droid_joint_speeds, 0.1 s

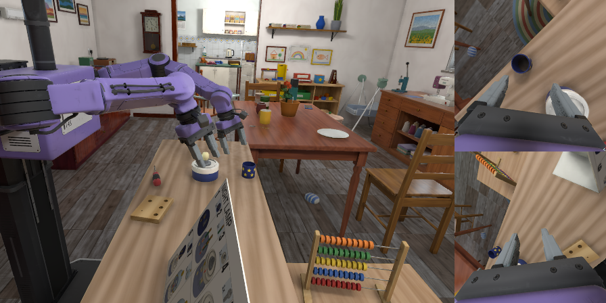R joints 111 45 75 100 64 84 80, 587 -170 1004, 38 6 -92, -68 -65 -33, 46. L joints 109 26 56 72 86 67 -27, 673 175 914, 31 -3 -95, -73 -65 -22, 85. Torso joints 716. Base. Camera 643 -925 1328, 0 93 -37, 100 2 5

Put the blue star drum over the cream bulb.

[0.00, 0.00, 0.00, 0.00, 0.00, 0.00, 0.00, 0.51, -0.06, -0.01, -0.02, 0.01, -0.15, -0.18, 0.88, 0.09, 0.000, 0.000, 0.000, 0.00]
